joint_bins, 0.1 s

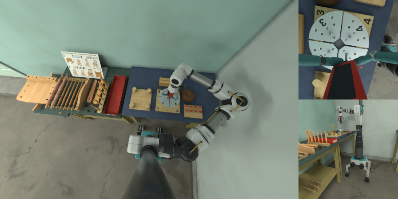R joints 106 48 -93 113 -79 96 86, 422 -145 1041, -1 -4 -100, -94 35 0, 25, tips 0 -16 165, 11 8 166, -26 9 167. Torso joints 351. Base. Camera 66 -1 1851, 36 4 -93, 11 -99 0

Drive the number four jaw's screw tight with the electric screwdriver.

128 134 128 129 127 129 123 15 128 128 128 128 128 128 128 128 128 128 128 128 128
